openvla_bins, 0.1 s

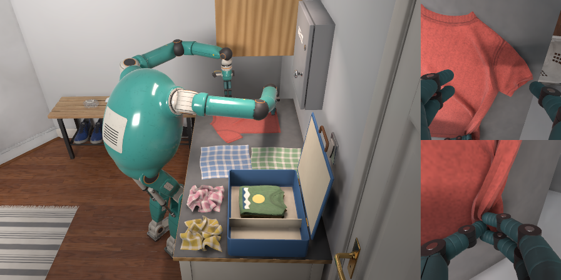R 360 -179 2164, 20 35 91, -7 -93 37, 0, tips 0 -14 143, 12 -3 145, -12 -8 142. L 101 -279 2163, 7 80 59, 0 -59 80, 98, tips 0 59 145, 12 -55 146, -12 -56 146. Base. Camera 1187, -4 -80 -59

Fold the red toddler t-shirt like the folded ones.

128 128 128 128 128 128 0 128 128 128 128 128 128 128 128 128 130 129 132 128 128 128 166 128 126 128 128 132 128 128 132 128 128 128 128
